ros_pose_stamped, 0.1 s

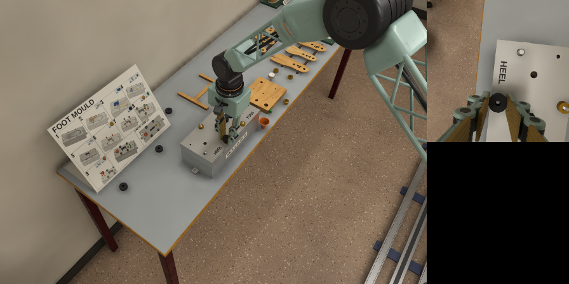R 884 -169 150, 0 0 -100, 100 -3 0, 30. Base. Camera 428 548 1187, 36 -50 -79, -81 -59 1
pose: {position: {x: 0.8837, y: -0.1692, z: 0.1501}, orientation: {x: -0.719, y: -0.695, z: 0.000, w: 0.001}}
gripper: {position: 0.0299}
base: {forward: 0.0000, left: 0.0000, turn_left: 0.000}

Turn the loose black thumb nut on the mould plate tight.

pose: {position: {x: 0.8838, y: -0.1689, z: 0.1502}, orientation: {x: -0.836, y: -0.548, z: 0.000, w: 0.001}}
gripper: {position: 0.0202}
